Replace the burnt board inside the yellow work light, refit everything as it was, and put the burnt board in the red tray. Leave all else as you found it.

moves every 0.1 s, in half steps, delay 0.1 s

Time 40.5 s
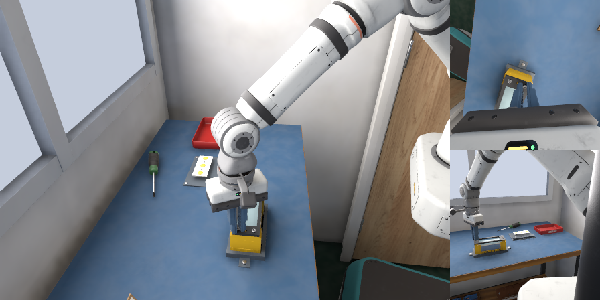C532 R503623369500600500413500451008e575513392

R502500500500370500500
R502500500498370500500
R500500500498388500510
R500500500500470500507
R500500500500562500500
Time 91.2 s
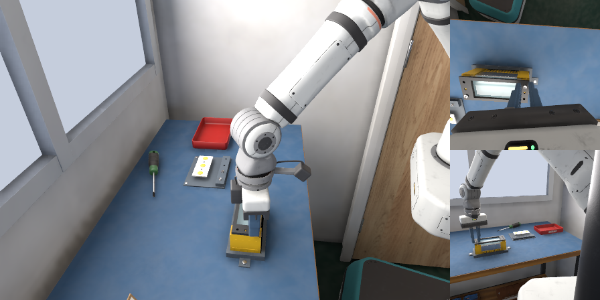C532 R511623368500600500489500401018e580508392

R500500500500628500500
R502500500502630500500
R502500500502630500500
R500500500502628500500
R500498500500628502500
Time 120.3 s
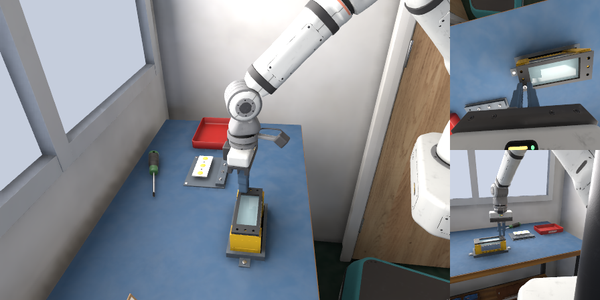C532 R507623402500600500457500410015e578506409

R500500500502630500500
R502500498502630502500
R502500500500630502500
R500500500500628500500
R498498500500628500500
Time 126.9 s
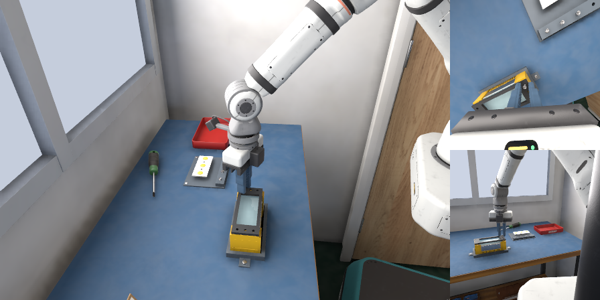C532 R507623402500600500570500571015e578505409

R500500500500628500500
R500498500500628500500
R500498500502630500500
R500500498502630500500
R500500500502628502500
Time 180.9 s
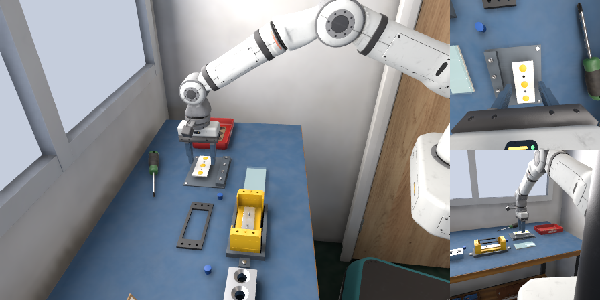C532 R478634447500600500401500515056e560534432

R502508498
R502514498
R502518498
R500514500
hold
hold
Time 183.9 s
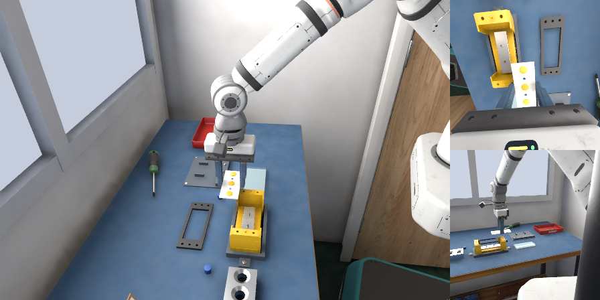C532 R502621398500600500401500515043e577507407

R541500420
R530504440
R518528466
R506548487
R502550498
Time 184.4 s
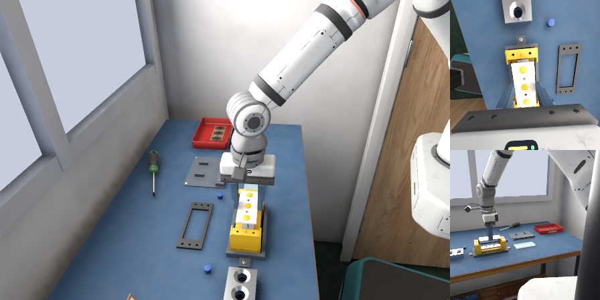C532 R509626385500600500401500515043e578507400

R500534500
R502516500
R500506500
hold
hold
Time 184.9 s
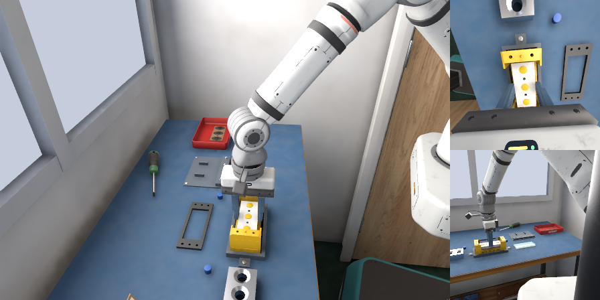C532 R509631385500600500401500515043e576510400

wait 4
R500502500
R500506500
R500508500
R500508500
R502508500
R502510500
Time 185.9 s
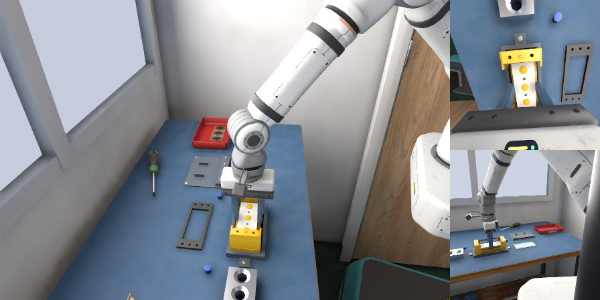C532 R509632385500600500401500515043e575511400

R502510500
R500510500
R500508500
R500508500
R500500500
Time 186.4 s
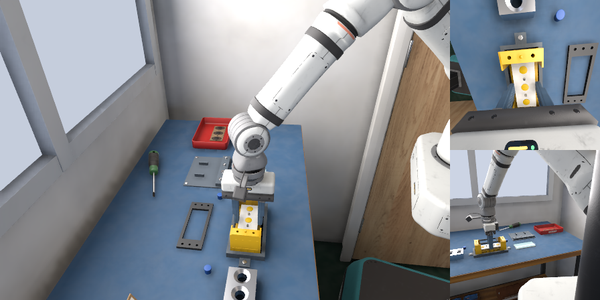C532 R509634385500600500401500515043e574511400

hold
hold
hold
hold
hold
R500500500500500500513
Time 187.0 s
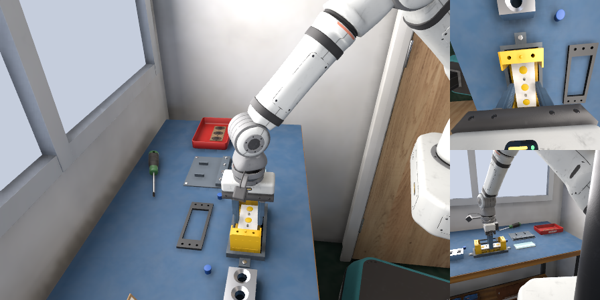C532 R509634385500600500401500515043e574511400

hold
hold
hold
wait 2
R498482498
R495462493
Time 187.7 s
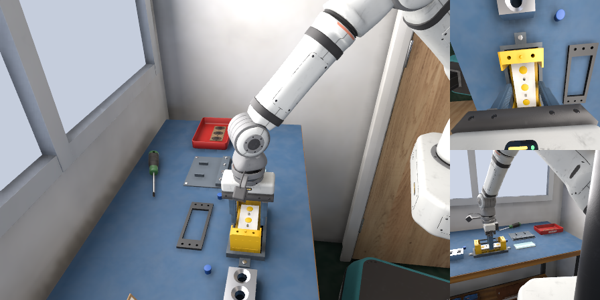C532 R509634385500600500401500515056e575511400

R481438477
R465432456500500500471
R444450432
R434480418
R429508412
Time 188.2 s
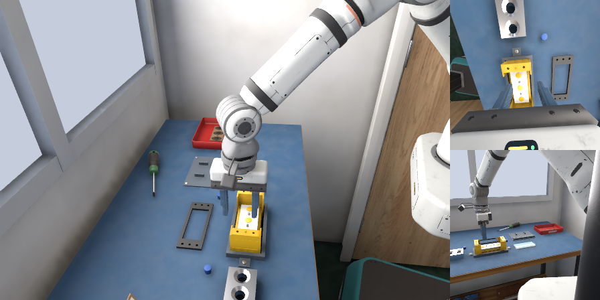C532 R501621375500600500401500515043e574513394

R433526414
R445554428
R458574447
R476566472
R490540488
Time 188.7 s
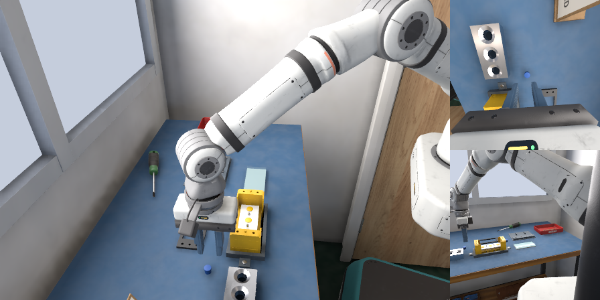C532 R487632357501600500401501515027e564533385

hold
R502504500
hold
hold
hold
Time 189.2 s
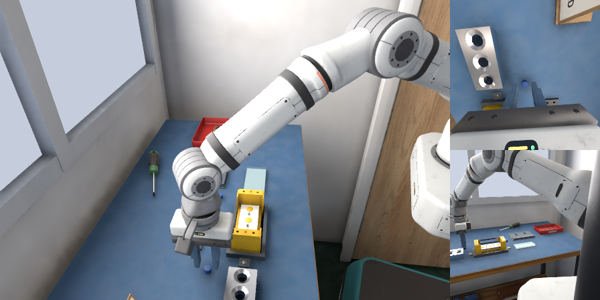C532 R486635356500600500401500515027e564534385

R502510500
R502522502
R502526502
R502518500
R502508500
hold
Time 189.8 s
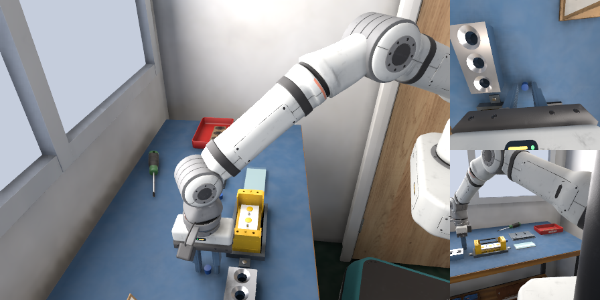C532 R487639357500600500401500515027e563536385

hold
R500500500500500500473
hold
hold
hold
hold
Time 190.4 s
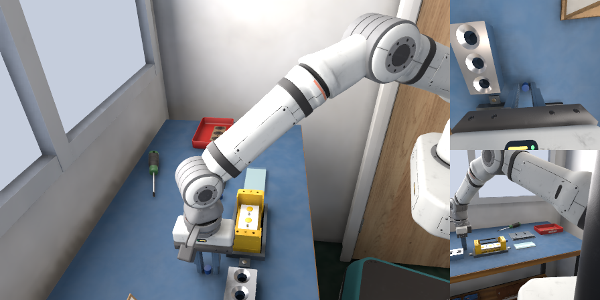C532 R487640357500600500401500515016e563536385

hold
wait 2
R502482502
R505462507
R519428521
R536410538
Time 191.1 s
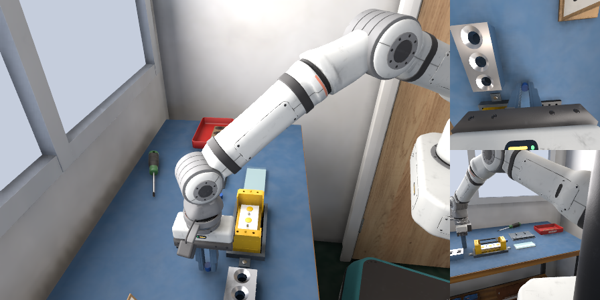C532 R487635358500600500401500515014e565530386

R552414555
R562440567
R564472571
R562494569
R553526559
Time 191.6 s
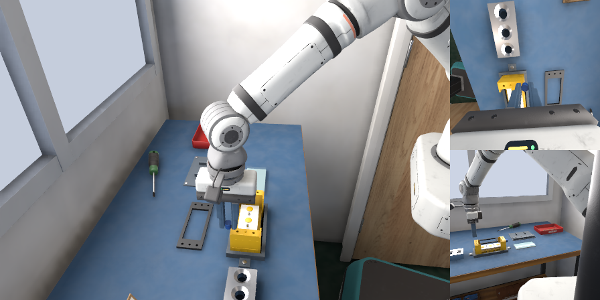C532 R501620372500600500401500515014e577510396

R541548545
R524550526
R512534512
R504516503
hold
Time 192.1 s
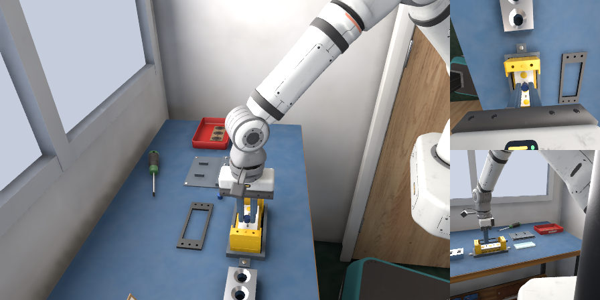C532 R508629381500600500401500515014e576510398

hold
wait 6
R500500500
R500504500
R500506500
R500508500
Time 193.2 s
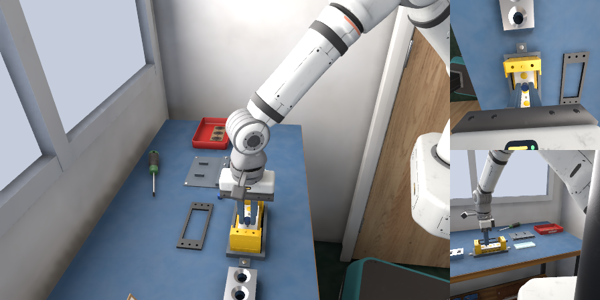C532 R508630381500600500401500515014e576510398

R500508500
R500510500
R500510500
R500510500
R500506500
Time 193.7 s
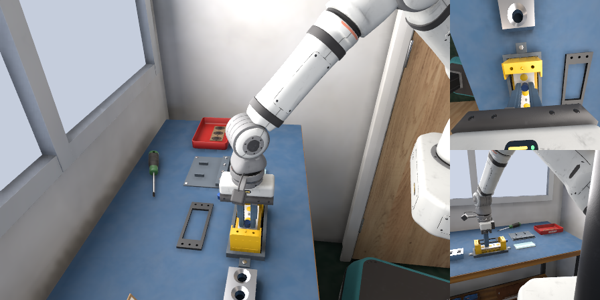C532 R508632381500600500401500515014e575511397

R500500500
hold
hold
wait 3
R500506500
R500512500
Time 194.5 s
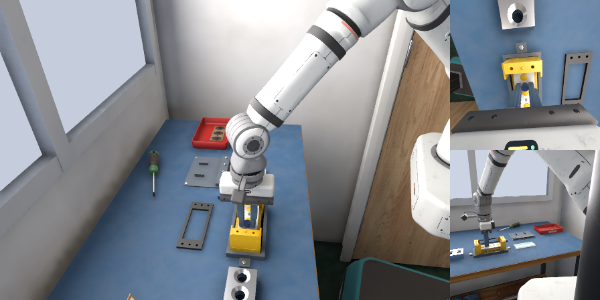C532 R508632381500600500401500515014e575511397

R500516500
R500520500
R502524500
R500524500
hold
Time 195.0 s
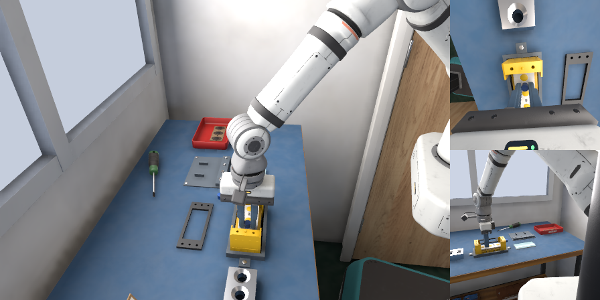C532 R508632381499600500401499515015e575512397

hold
R500514500
R500506500
R500500500
R500494500
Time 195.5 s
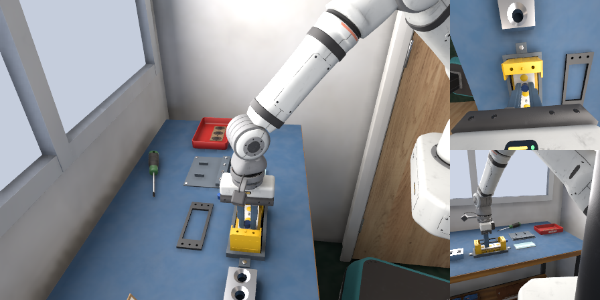C532 R508633381500600500401500515014e575512397

R500492500
hold
hold
hold
R500500500
hold
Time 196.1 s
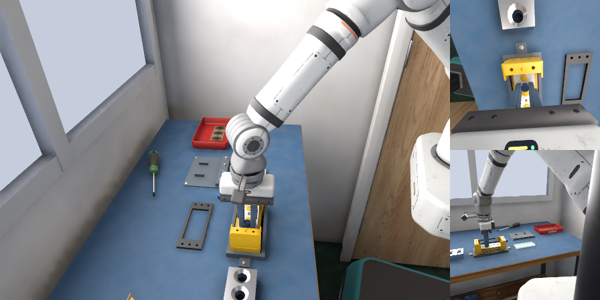C532 R508632381500600500401500515014e575511397

hold
hold
R500496500500500500510
hold
hold
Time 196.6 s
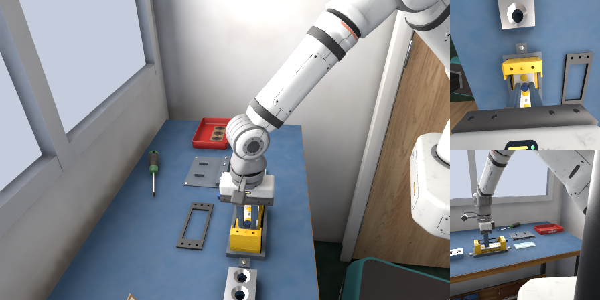C532 R508632381500600500401500515025e575511397

hold
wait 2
R500482502
R497462508
R487444528
R475444553
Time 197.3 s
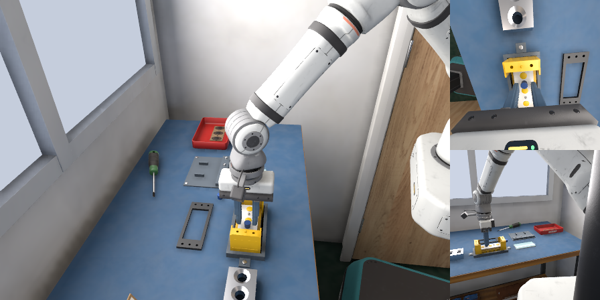C532 R508627382500600500401500515024e577508399

R461462579
R453486594
R449510601
R452526600
R460552585
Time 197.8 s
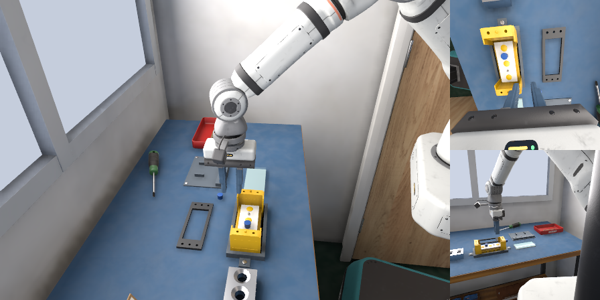C532 R497622403500600500401500515024e572512411

R469572564
R484564534
R494538513
R500514502
hold
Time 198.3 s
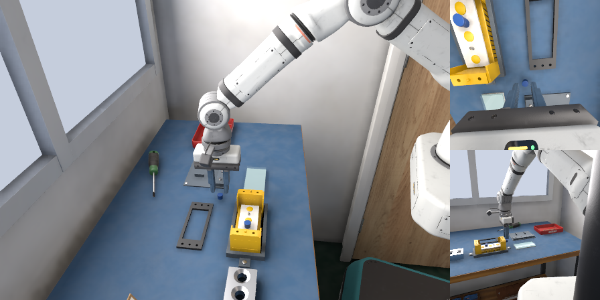C532 R492635414500600500401500515024e566521415

hold
hold
hold
hold
R502510500
R502522500
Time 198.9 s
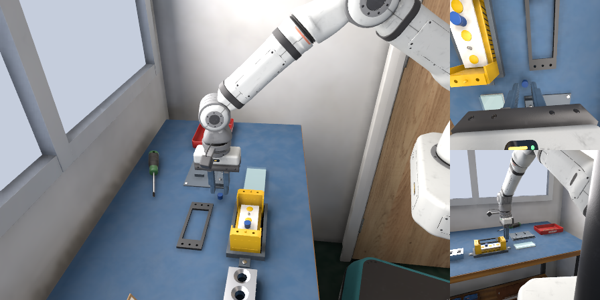C532 R492635414500600500401500515024e565521415

R502526500
R500518500
R500508500
hold
hold
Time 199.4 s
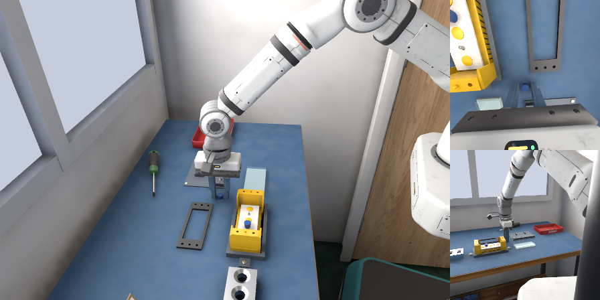C532 R492640414500600500401500515024e564523415

R500500500500500500476
hold
hold
hold
hold
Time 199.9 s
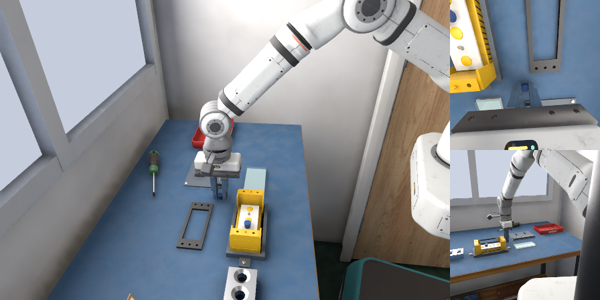C532 R492640414500600500401500515015e564523415

hold
R503482496
R508462489
R518428475
R529408458
R539414444
R547442435
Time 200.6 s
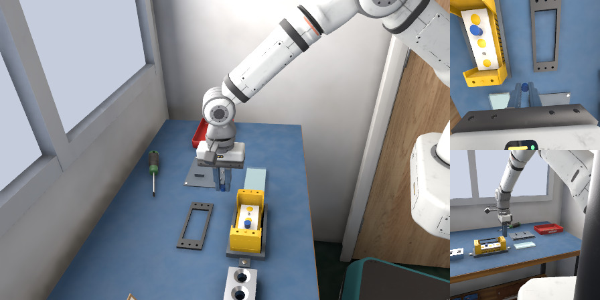C532 R496625408500600500401500515014e573511411

R549474433
R547496435
R541526444
R534548455
R523550471
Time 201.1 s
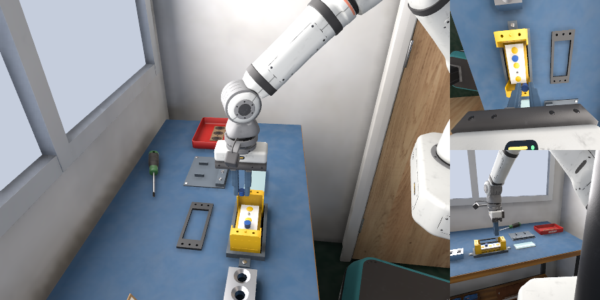C532 R508623393500600500401500515014e578507404

R512534486
R505516495
hold
hold
hold
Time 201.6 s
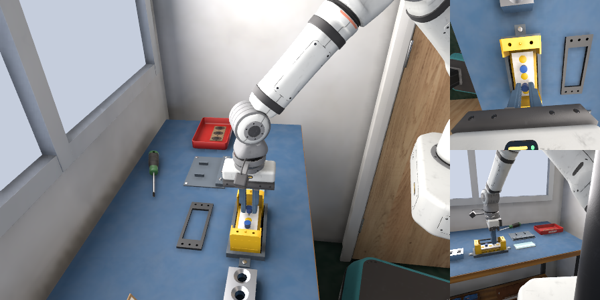C532 R510629390500600500401500515014e577508402

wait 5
R500500500
R500502500
R500506500
R500508500
R500508500
R500508500
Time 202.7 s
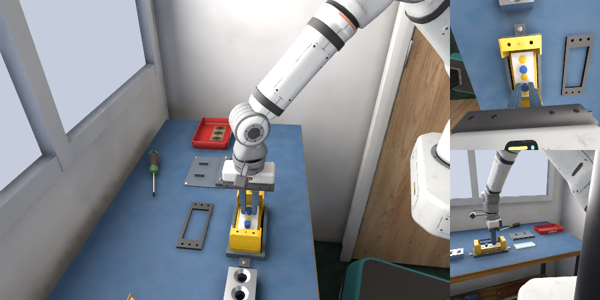C532 R510631390500600500401500515014e576509402

R500510500
R500510500
R500500500
hold
hold
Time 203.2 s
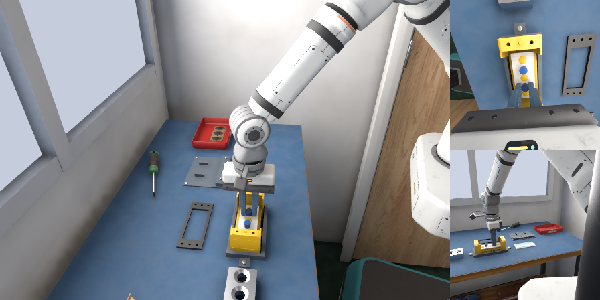C532 R510632390500600500401500515014e576509402

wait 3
R500506500
R500512500
R500516500
R500520500
R500522500
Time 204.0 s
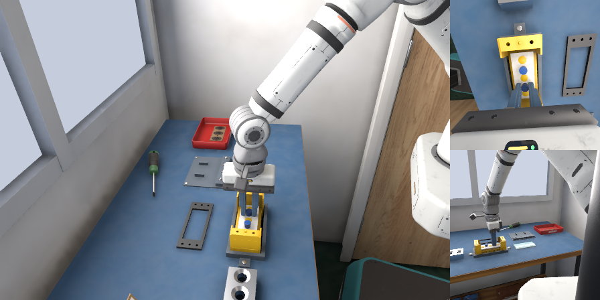C532 R510632390500600500401500515014e575510402

R500524500
hold
hold
R500514500
R500506500
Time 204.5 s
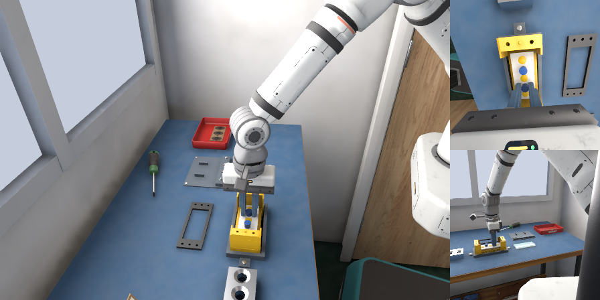C532 R510632390500600500401500515015e575510402

R500500500
R500494500
hold
hold
R500494500
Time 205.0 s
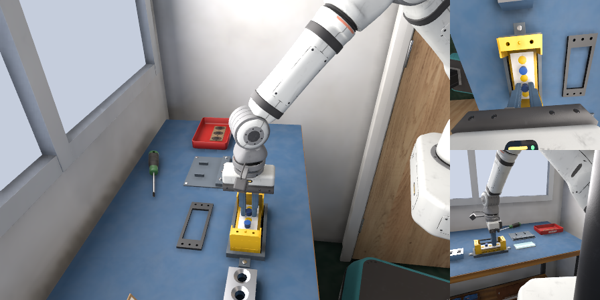C532 R510632390500600500401500515014e575510402

hold
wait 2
R500500500
hold
R500498500
hold
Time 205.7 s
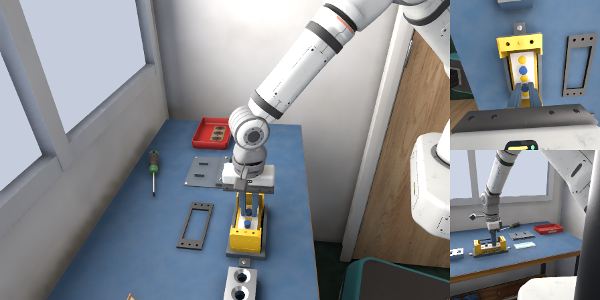C532 R510632390500600500401500515014e575510402

R500496500500500500510
hold
hold
hold
R502502500
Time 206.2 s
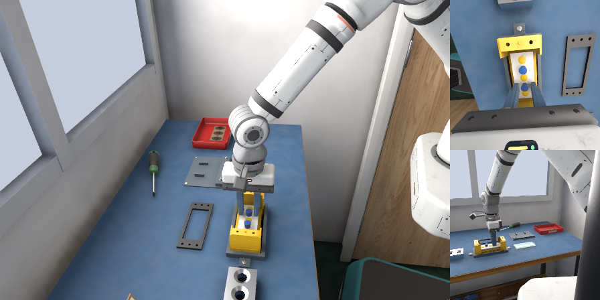C532 R510632390500600500401500515024e575509402

hold
hold
hold
R500480498
R499462494500500500540
R496444473500500500540
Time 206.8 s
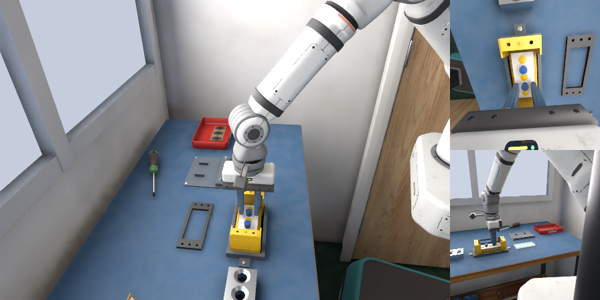C532 R510628389500600500401500515024e577508402

R492444448500500500540
R487462419500500500540
R486486400500500500533
R485506390
R485514390
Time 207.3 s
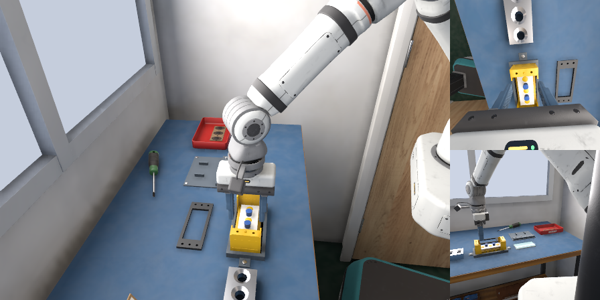C532 R507621369500600500401500515063e578509393

R485528390
R485540392
R486544398
R488538413
R491526440
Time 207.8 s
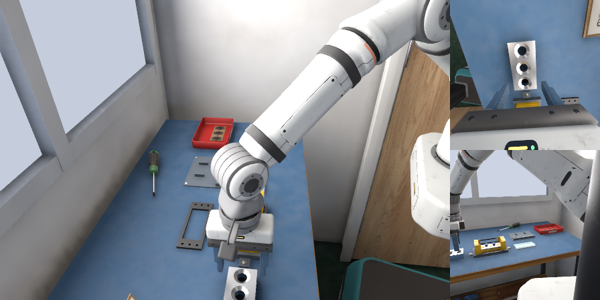C532 R503630343501600500401501515069e573522378

R495514467
R498504488
hold
R500500500
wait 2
R500506500
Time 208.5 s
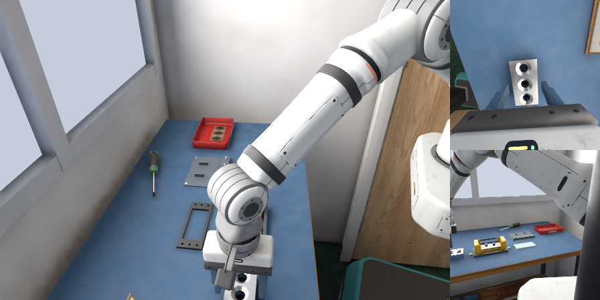C532 R503632339500600500401500515069e573525376

R500514502
R500522502
R500524502
R502520500
R500512500
